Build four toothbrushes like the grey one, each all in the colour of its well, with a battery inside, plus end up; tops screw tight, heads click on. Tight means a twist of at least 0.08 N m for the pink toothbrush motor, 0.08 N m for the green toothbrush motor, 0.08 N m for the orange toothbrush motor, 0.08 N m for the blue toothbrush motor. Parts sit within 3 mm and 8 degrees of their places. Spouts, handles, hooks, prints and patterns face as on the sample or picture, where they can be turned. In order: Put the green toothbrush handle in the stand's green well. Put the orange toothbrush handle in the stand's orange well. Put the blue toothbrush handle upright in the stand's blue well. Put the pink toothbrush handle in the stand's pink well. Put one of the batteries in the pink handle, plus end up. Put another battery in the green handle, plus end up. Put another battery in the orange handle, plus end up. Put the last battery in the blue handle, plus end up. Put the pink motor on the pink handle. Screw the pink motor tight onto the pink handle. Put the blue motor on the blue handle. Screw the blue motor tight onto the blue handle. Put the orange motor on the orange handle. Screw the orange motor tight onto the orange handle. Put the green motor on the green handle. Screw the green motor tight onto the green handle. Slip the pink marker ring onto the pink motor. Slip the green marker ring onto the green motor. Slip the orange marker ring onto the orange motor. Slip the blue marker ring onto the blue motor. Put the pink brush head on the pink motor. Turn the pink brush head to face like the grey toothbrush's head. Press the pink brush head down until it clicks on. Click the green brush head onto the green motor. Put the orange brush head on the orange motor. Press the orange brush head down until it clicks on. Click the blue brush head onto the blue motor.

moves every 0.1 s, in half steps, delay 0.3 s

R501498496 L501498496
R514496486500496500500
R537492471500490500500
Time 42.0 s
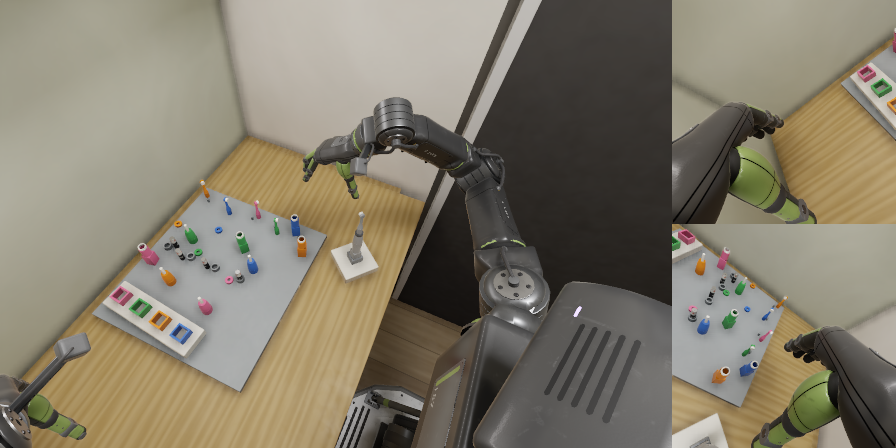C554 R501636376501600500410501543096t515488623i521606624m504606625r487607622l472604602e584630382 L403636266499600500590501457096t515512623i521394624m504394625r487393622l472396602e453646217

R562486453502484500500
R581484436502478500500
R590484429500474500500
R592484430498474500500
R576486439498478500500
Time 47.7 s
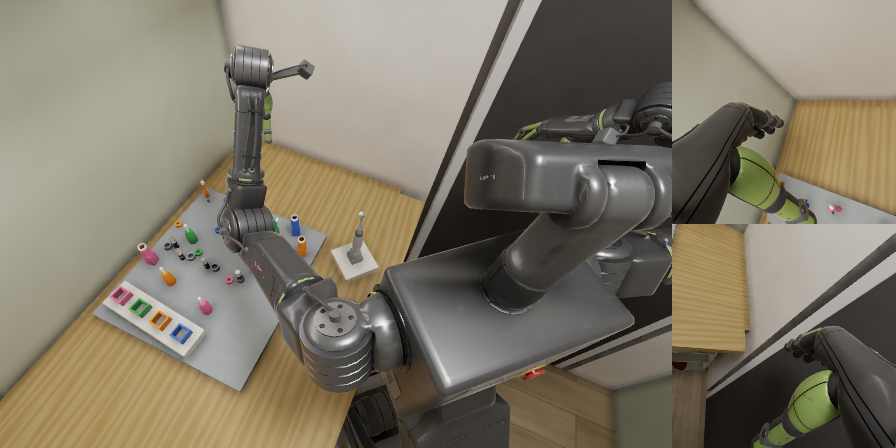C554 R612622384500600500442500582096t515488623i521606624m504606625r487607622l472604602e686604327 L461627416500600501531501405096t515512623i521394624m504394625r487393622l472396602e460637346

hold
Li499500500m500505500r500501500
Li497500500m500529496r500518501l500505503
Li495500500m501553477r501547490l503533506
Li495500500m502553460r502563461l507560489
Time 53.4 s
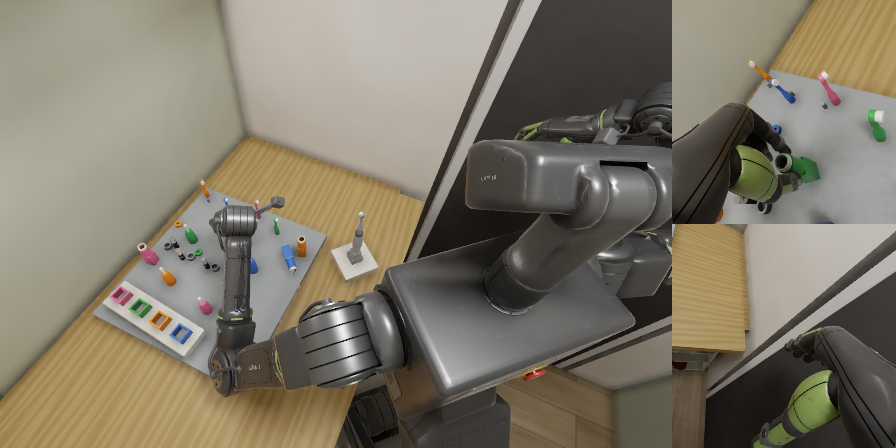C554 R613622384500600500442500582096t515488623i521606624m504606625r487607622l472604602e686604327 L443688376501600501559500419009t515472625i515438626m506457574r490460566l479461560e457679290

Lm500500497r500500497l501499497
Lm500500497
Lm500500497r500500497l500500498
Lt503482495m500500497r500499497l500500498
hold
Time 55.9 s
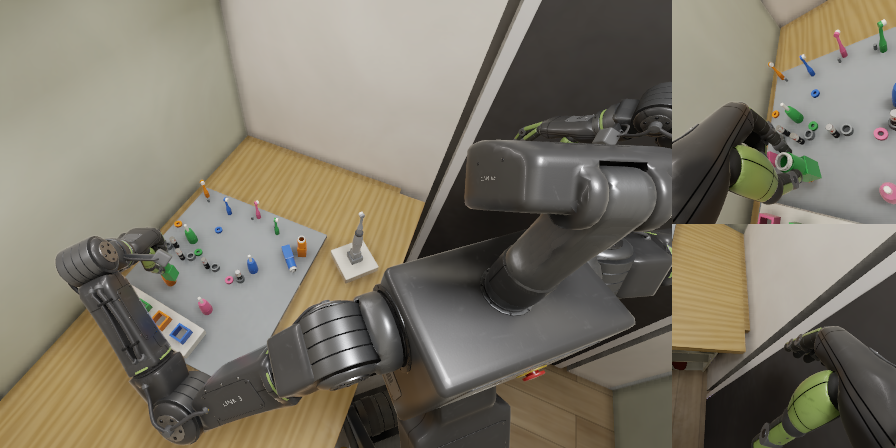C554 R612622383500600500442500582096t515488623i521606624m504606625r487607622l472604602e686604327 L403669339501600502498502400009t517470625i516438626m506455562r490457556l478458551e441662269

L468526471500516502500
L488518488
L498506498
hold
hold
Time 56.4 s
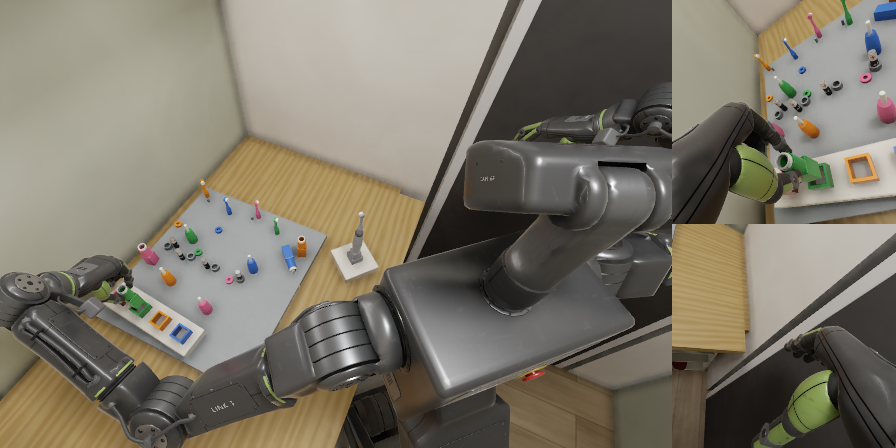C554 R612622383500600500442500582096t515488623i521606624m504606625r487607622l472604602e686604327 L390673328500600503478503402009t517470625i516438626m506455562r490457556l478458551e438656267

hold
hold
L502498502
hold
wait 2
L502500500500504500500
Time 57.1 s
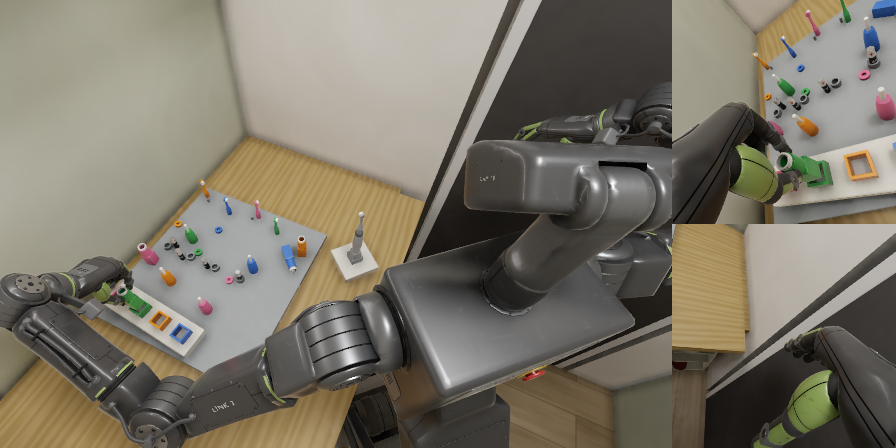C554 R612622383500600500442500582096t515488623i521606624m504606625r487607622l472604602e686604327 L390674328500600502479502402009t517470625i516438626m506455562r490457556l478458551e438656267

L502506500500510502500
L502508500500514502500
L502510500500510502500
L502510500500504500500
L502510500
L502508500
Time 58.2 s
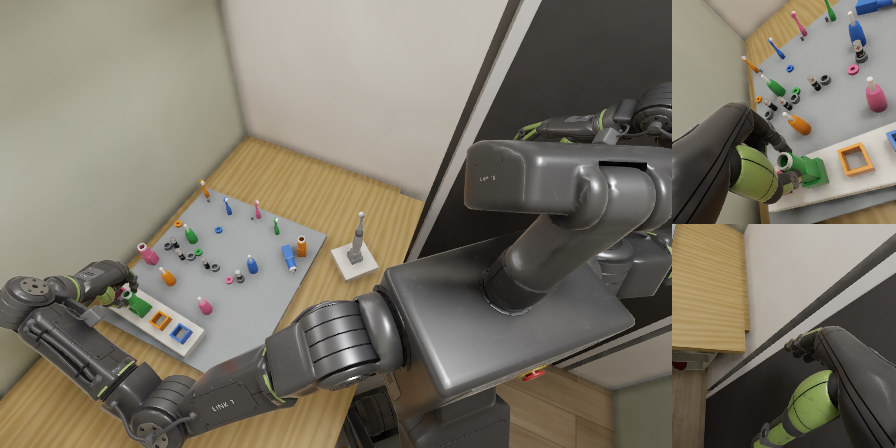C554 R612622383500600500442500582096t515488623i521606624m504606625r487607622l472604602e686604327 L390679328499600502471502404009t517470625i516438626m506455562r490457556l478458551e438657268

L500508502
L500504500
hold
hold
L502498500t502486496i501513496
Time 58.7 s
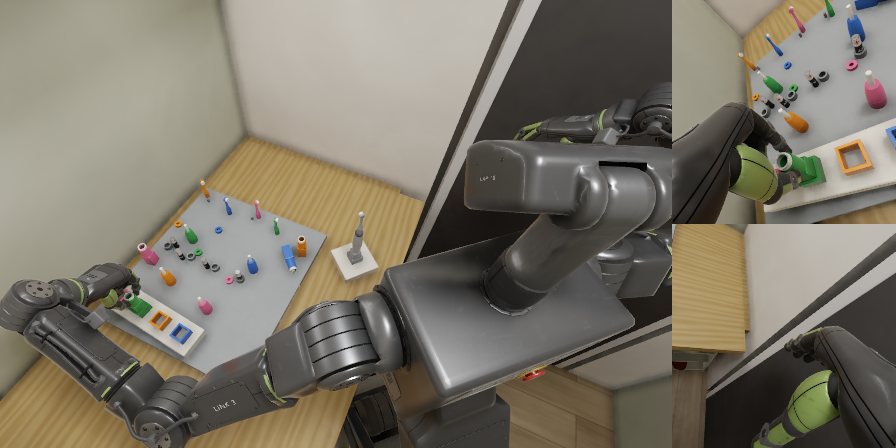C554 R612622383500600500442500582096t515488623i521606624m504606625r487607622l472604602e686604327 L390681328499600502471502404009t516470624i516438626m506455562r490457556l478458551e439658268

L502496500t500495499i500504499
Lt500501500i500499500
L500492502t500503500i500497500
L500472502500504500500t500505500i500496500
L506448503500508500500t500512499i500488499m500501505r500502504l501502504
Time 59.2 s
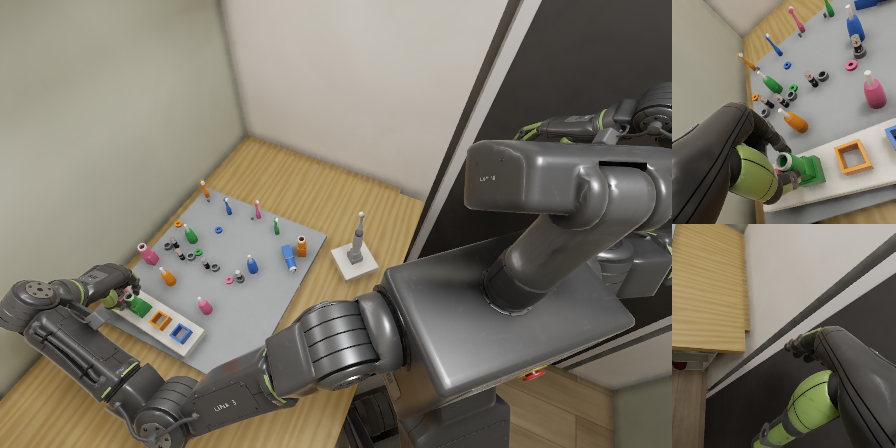C554 R612622383500600500442500582096t515488623i521606624m504606625r487607622l472604602e686604327 L390681328499600502471502404010t516471625i516437626m506455562r490457556l478458551e439658268

L524440512500514500500t500509500i500490500m500501506r500501504l500501503e483470491
L549450524500522500500t499505500m500500506r500502507l501502506e485464479
L579470539498530500500i499499500m500500506r500501504l500501503e493476481
L599488550498534500500m500500505r500500504l500500502e500498498
L611502554500538498500m500501505r500500502l500500502e504514511
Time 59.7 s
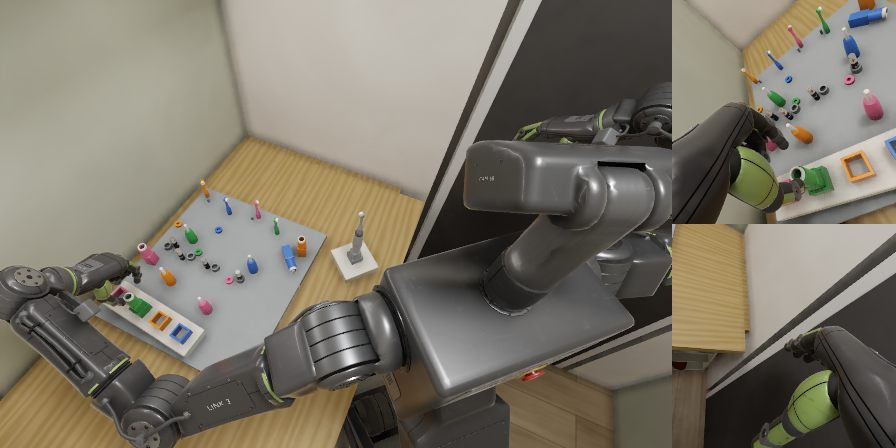C554 R612622383500600500442500582096t515488623i521606624m504606625r487607622l472604602e686604327 L395670330499600502461501408026t516482624i516425626m506456568r490458560l478460554e436651266

L613506556500540498500r500500502
L613510556500538498500r500500502
L613510556500538498500r500500502l501500502
L613510556500538498500r500501501
L613508556502538498500
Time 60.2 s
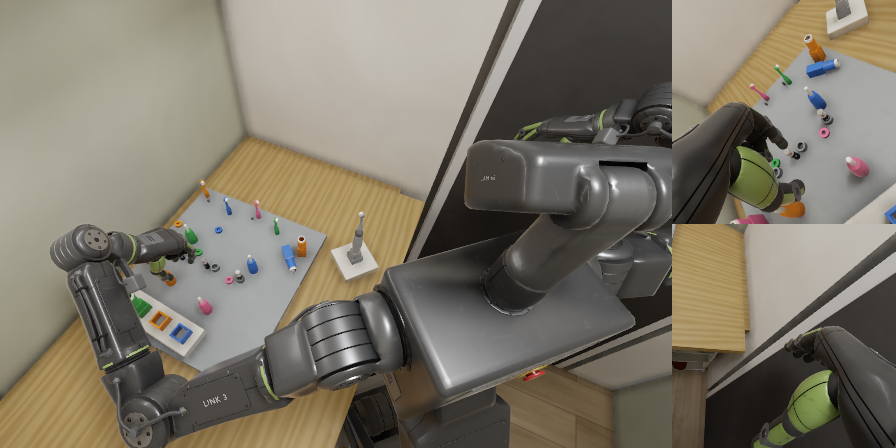C554 R612622383500600500442500582096t515488623i521606624m504606625r487607622l472604602e686604327 L424670344500600500432500427025t515481625i515426626m506457574r490459565l478461558e436653269

L614508559502538498500e498510561
L612510558500538498500e501508571
L613510556500538500500e513520585
L613508556502538500500e523526595
L609512556502538498500e522514591
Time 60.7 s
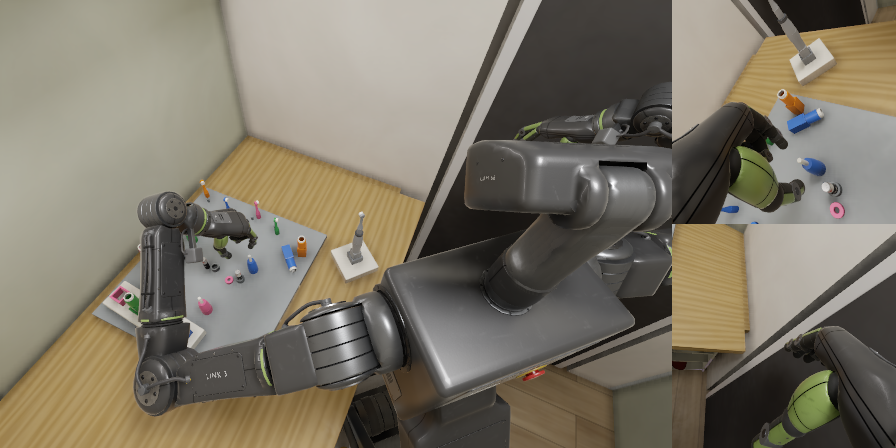C554 R612622383500600500442500582096t515488623i521606624m504606625r487607622l472604602e686604327 L454673358500600500411500455025t515481625i515426626m506457574r490460566l479461559e435655284

L599516550500534498500e525508583
L575520536500526500500
L549522524502518500500
L523516510502508498500
hold
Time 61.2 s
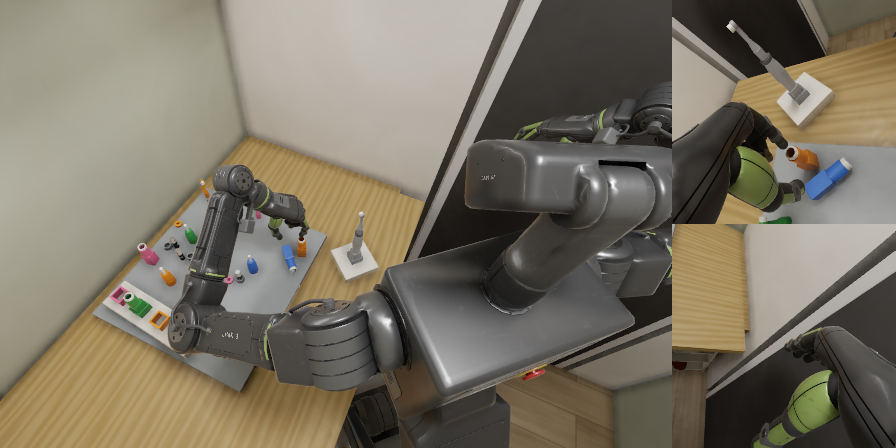C554 R613622384500600500442500582096t515488623i521606624m504606625r487607622l472604602e686604327 L481678372500600499401500486025t515481625i515426626m506457574r490460566l479461559e442660306

hold
L498498498500500500500
hold
L498500500t500494500i500505500
L498516498
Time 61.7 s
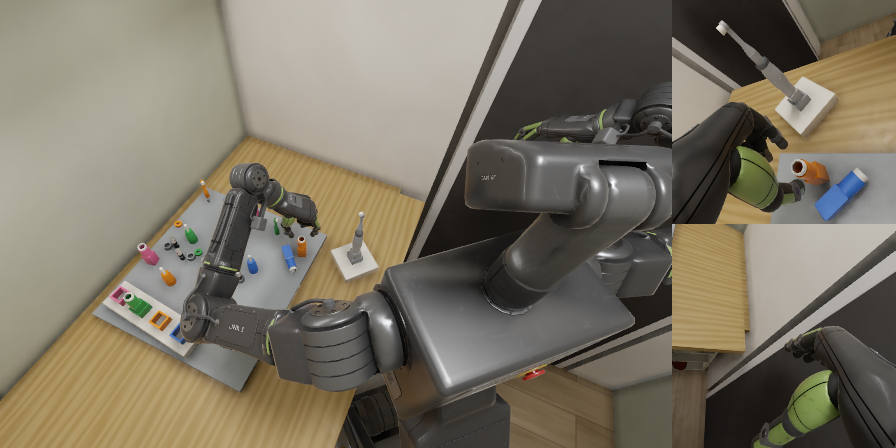C554 R612622384500600500442500582096t515488623i521606624m504606625r487607622l472604602e686604327 L484680373500600500401500490025t515481625i515426626m506457574r490460566l479461559e444661308

L499532496i500506500
L499538494t500495500i500506500
L499532496t500496500i500506500
L498518498t500495500i500506500
Lt500495500i500506500
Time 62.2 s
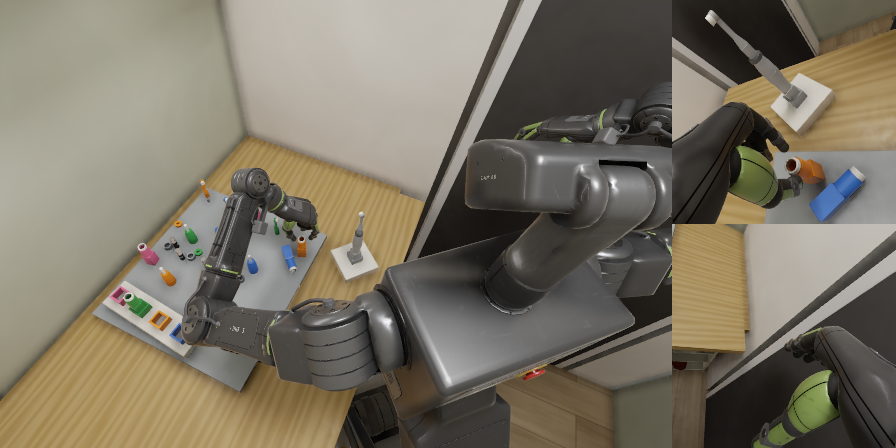C554 R613622384500600500442500582096t515488623i521606624m504606625r487607622l472604602e686604327 L484685373500600500401500490016t515475625i515432626m506457574r490460566l479461559e445663306

Lt500495500i501506500
Lt500496499i501505499
Lt501489497i502511496m500500497r500499498l500500498
Lt502483494i503517493r500500497
Lt502482494m500500497l501500497
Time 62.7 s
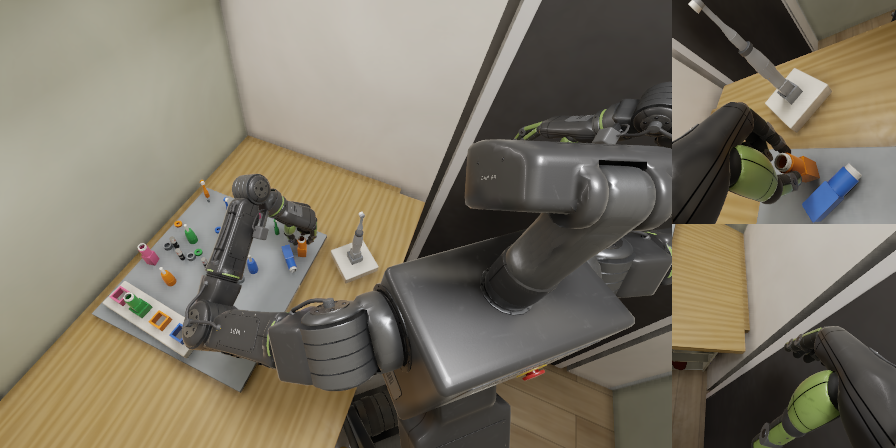C554 R613622384500600500442500582096t515488623i521606624m504606625r487607622l472604602e686604327 L484688373500600500401500490010t515471625i515437626m506457574r490460566l479461559e445663305

Lt502481494i503517494m500500497r500500497
Li502517494m500500497r500500497l501500498
Lm500500497l500500498
Lm500500497r500500497l500500498
hold
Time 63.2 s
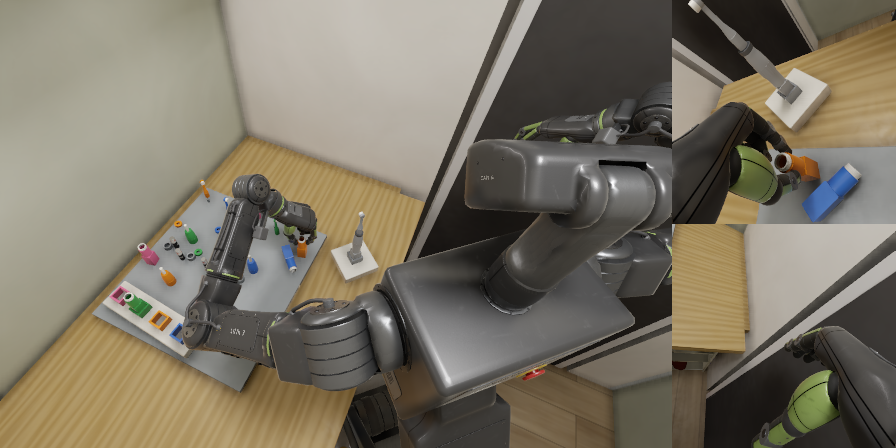C554 R613622384500600500442500582096t515488623i521606624m504606625r487607622l472604602e686604327 L484688373500600500401500490008t515470624i517439625m507456570r491460562l480461556e445663305

Lm500500497r499500497l500500498
L498498498
Lm500500497r500499498l500499498
hold
hold
L498470498500496500500m500499499r499499499l500499499
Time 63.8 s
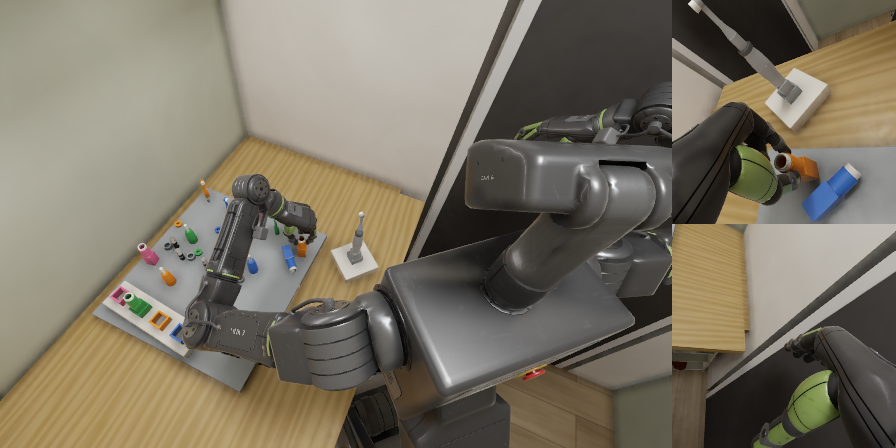C554 R613622384500600500442500582096t515488623i521606624m504606625r487607622l472604602e686604327 L484688372500600500401500490008t515470624i515439625m507456564r490460557l479460552e445663305

L497440495500490500500
L483412489500478500500
L469402479500468500500r500498499
L443414461500464500500
L420438445500462500500
L403466434500462500500
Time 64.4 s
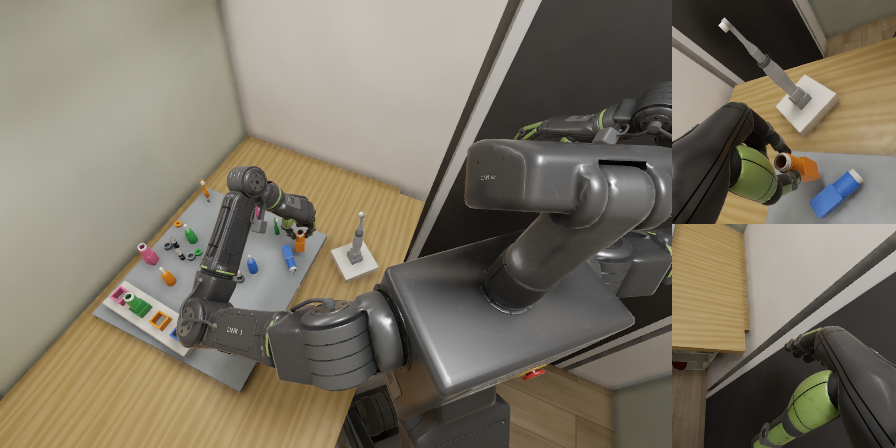C554 R613622384500600500442500582096t515488623i521606624m504606625r487607622l472604602e686604327 L482674371500600500402500478008t515470624i515439625m507455563r490459556l478459551e440658304

L400488431500462500500e474464381
L400498431500462500500e489466381
L401498434500464500500e501476393
L401498434500464502500e515498415
L397500433498462502500e526522437
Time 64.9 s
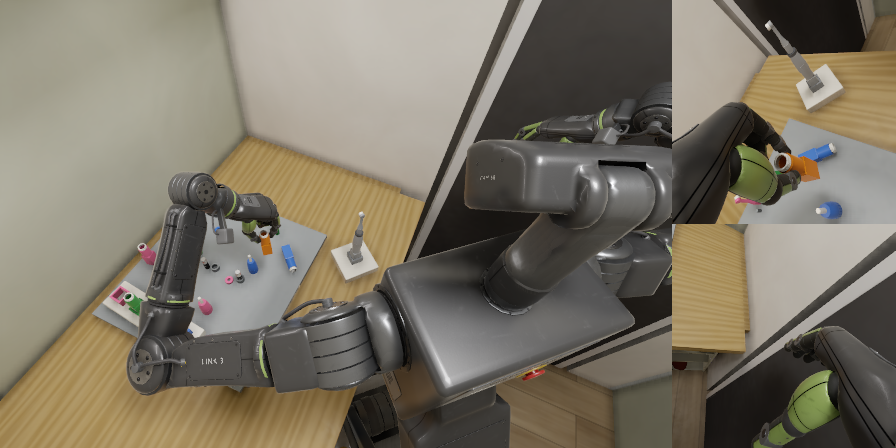C554 R612622383500600500442500582096t515488623i521606624m504606625r487607622l472604602e686604327 L459663356500600500416500445008t515470624i515439625m507455563r490457556l478459551e432647276

L396500431498462500500e528530454
L396500431498462500500
L398504431498462502500e521516467
L398506431498462502500e516498462
L405522436498464502500e516500466
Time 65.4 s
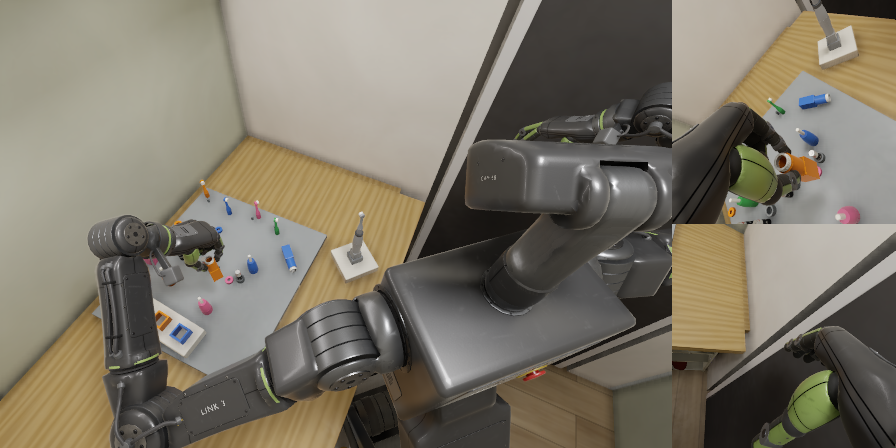C554 R612622383500600500442500582096t515488623i521606624m504606625r487607622l472604602e686604327 L431663338501600501440501420008t515470624i515439625m507455563r490457556l478459551e438652259

L416538444498466502500e518512477
L443550463498472500500
L473552481500482500500
L491536494500490502500
Lt504481494
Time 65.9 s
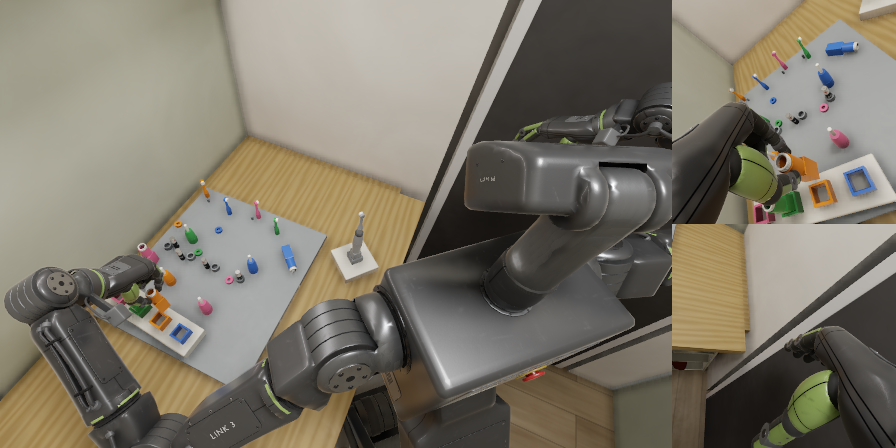C554 R612622383500600500442500582096t515488623i521606624m504606625r487607622l472604602e686604327 L406668321500600500470500405008t515470624i515439625m507455563r490457556l478459551e442654252

hold
hold
hold
hold
L502500502
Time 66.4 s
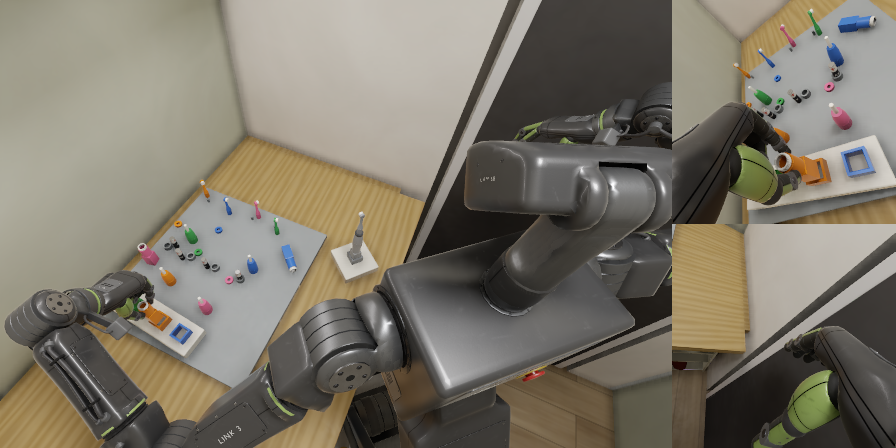C554 R612622383500600500442500582096t515488623i521606624m504606625r487607622l472604602e686604327 L404674320499600500476500403008t516470624i515439625m507455563r490457556l478459551e444656251

L501500504
Lt501482494
hold
hold
L502500502500504500500
L502504502500510500500
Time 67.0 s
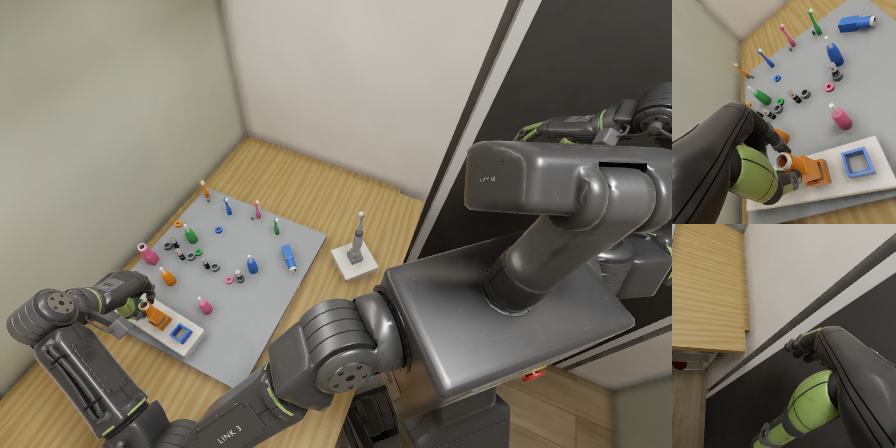C554 R612622383500600500442500582096t515488623i521606624m504606625r487607622l472604602e686604327 L404674320499600500476500403008t516470624i515439625m507455563r490457556l478459551e444656251

L502508502502510500500
L500510502502506500500
L500510500
L502510500
L502512500
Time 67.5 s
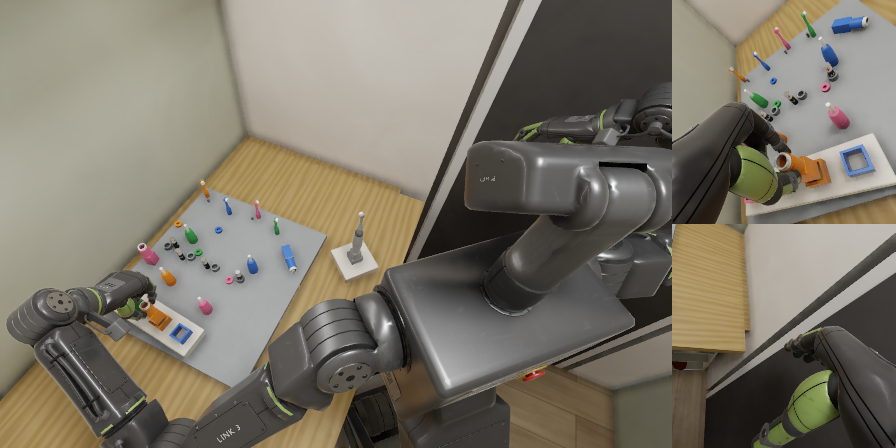C554 R612622383500600500442500582096t515488623i521606624m504606625r487607622l472604602e686604327 L404676320499600501470501404008t516470624i515438625m507455563r490457556l478459551e444656252

L502510500
L500510500
L500510502
L500510502
L500510502
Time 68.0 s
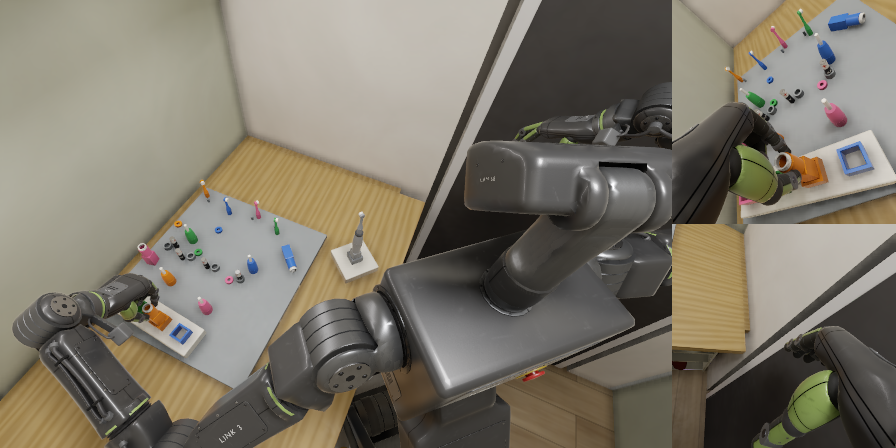C554 R612622383500600500442500582096t515488623i521606624m504606625r487607622l472604602e686604327 L404679320499600501470501405008t516470624i515438625m507455563r490457556l478459551e445658252

L502506500
L502502500
hold
hold
L500498502t501491498i502509498
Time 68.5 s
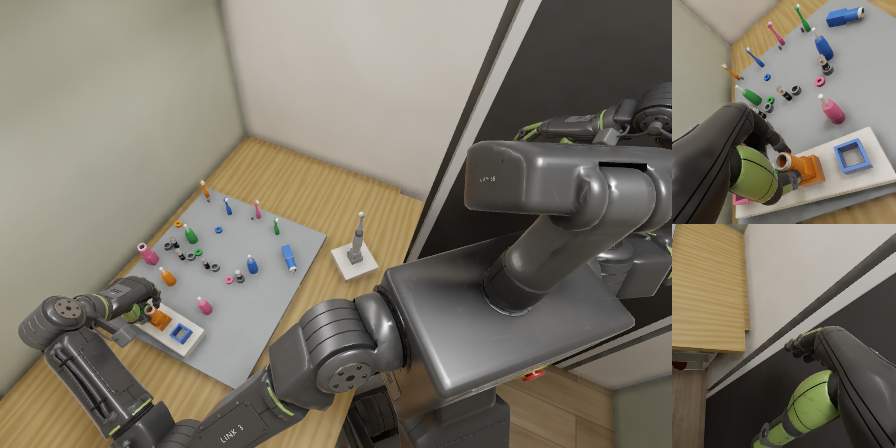C554 R612622383500600500442500582096t515488623i521606624m504606625r487607622l472604602e686604327 L404682320499600501470501405008t516470624i515438625m507455563r490457556l478459551e446659251

L500496502t501500500i500501500
Lt500502500i500498500
L500494500t500504500i499496500
L502472500500502502500t500510500i500489500m500500502r500501502l500501502
L506452503501506504500t500510500i500489500m500500504r500503503l501503503
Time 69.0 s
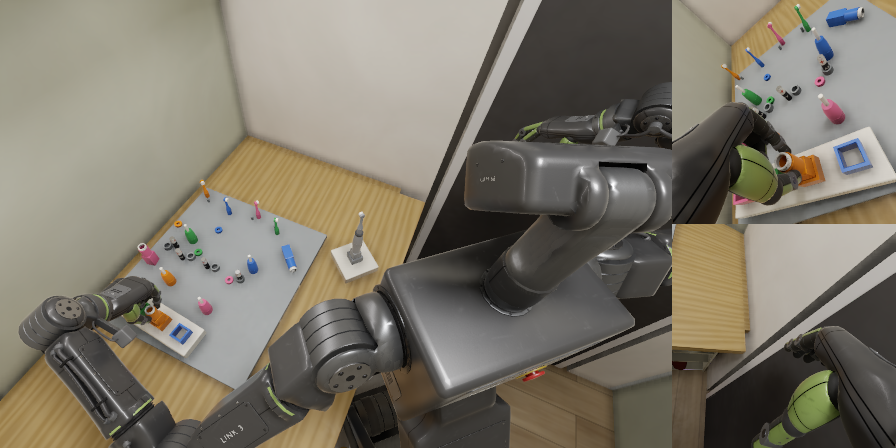C554 R612622383500600500442500582096t515488623i521606624m504606625r487607622l472604602e686604327 L404681320499600501470501405010t516471625i516437626m507455563r490457556l478459551e446658252

L520448511503512509500t499506500i500493500m500500506r500502506l500502505
L543458523504518513500m500500506r500501504l500501503
L571480538505524517500m499500506l500500502
L593504549509530520500m499501505r500500502l501500502
L603522555513534520500
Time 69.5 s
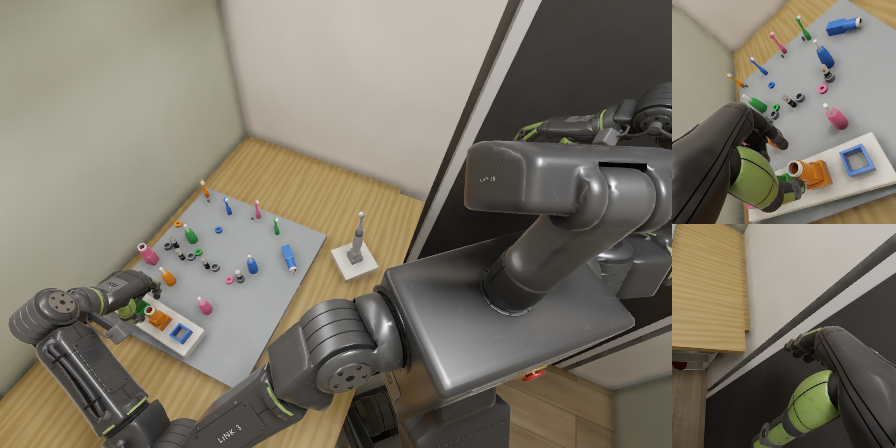C554 R612622383500600500442500582096t515488623i521606624m504606625r487607622l472604602e686604327 L407672322495600503464501407026t515481624i515426626m507455568r490460560l478461555e444657252

L605530555515534521500r500500502
L605532555517534521500r500500502l500500502
L605532553517534519500r500500502
L603532553518534517500r500500502
L603532555520536517500r500500502
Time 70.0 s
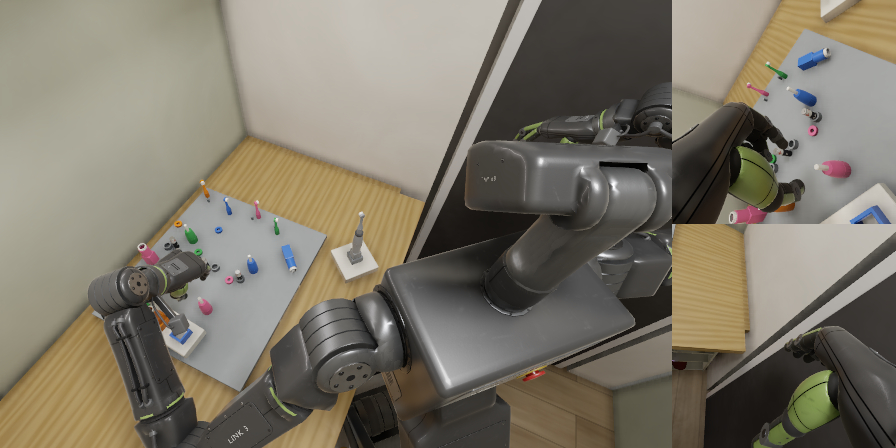C554 R612622383500600500442500582096t515488623i521606624m504606625r487607622l472604602e686604327 L432676335478596517439500421025t515481624i515426626m506457574r490459563l479461558e452665251

L603532555522536516500
L601534554522534514500
L595536552522534512500
L586538546523532510500
L565538535517524507500
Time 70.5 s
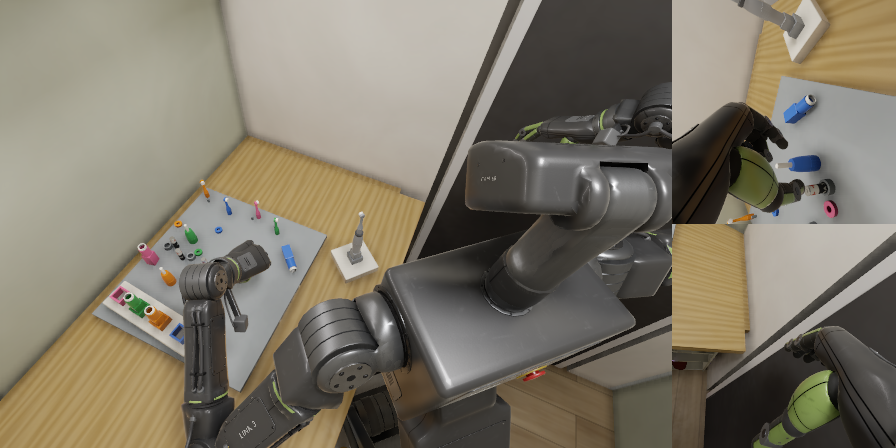C554 R613622383500600500442500582096t515488623i521606624m504606625r487607622l472604602e686604327 L460684350472587541417500444025t515481624i515426626m506457574r490460566l478461559e459673253

L541536523512516504500
L518522511
L504508503502502500500
L498502500
Le506504501
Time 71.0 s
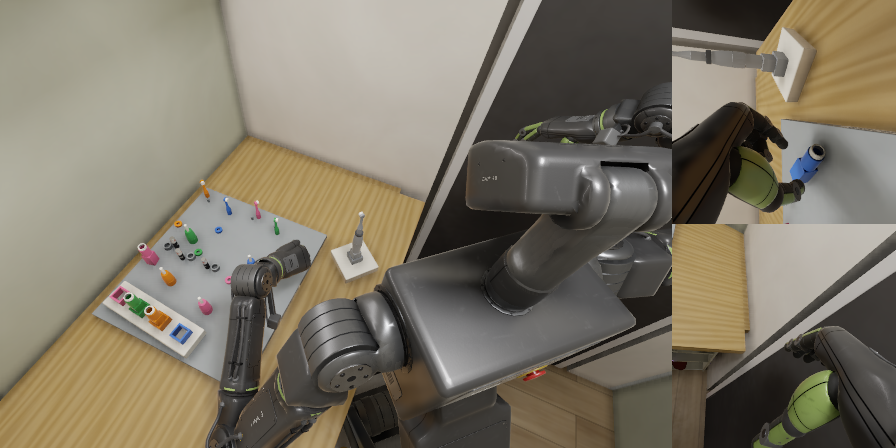C554 R613622383500600500442500582096t515488623i521606624m504606625r487607622l472604602e686604327 L479693360477577560407500464025t515481624i515426626m506457574r490460566l478461559e464678255

hold
hold
hold
hold
L496500499
